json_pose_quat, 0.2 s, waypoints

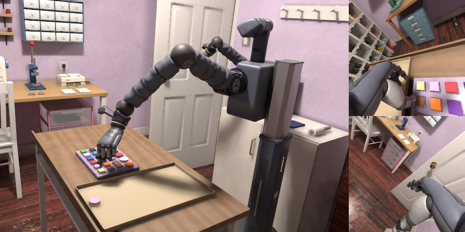R 540 -184 313, 0 0 -100, 100 0 0, 96, tips 15 -12 123, 21 106 124, 4 106 125, -13 107 122, -28 104 102. L 239 753 71, 0 -1 -100, 32 -95 1, 29, tips 15 -17 124, 15 -77 126, 6 -44 74, -10 -40 66, -22 -39 59. Camera -648 1389 616, 63 -72 -30, -74 -67 8
{"right": {"position": [0.540, -0.184, 0.313], "rotation": [0.000, -0.707, -0.707, 0.000], "gripper": 0.096, "thumb": [0.015, -0.012, 0.123], "index": [0.021, 0.106, 0.124], "middle": [0.004, 0.106, 0.125], "ring": [-0.013, 0.107, 0.122], "little": [-0.028, 0.104, 0.102]}, "left": {"position": [0.239, 0.753, 0.071], "rotation": [0.003, 0.987, 0.163, 0.002], "gripper": 0.029, "thumb": [0.015, -0.017, 0.124], "index": [0.015, -0.077, 0.126], "middle": [0.006, -0.044, 0.074], "ring": [-0.010, -0.040, 0.066], "little": [-0.022, -0.039, 0.059]}}

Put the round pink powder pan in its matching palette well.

{"right": {"rotation": [0.000, -0.708, -0.707, 0.000]}, "left": {"position": [0.201, 0.792, 0.069], "rotation": [-0.001, 0.977, 0.212, 0.000], "gripper": 0.028, "little": [-0.021, -0.039, 0.059]}}
